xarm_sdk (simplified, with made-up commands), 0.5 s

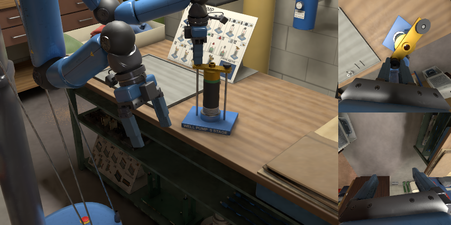R 293 -495 288, 24 -27 -93, 75 66 0, 94. L 549 -5 248, 0 0 -100, -18 -98 0, 25. Base. Camera 156 -1302 794, 19 85 -49, 97 -23 -2
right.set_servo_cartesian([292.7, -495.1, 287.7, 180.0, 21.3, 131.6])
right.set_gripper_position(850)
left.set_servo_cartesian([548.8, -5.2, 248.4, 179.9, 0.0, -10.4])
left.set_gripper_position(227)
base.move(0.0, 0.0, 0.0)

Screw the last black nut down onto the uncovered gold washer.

right.set_servo_cartesian([293.0, -494.7, 287.7, 180.0, 21.3, 131.6])
left.set_servo_cartesian([548.8, -4.8, 247.1, 179.9, 0.1, 42.1])
left.set_gripper_position(317)
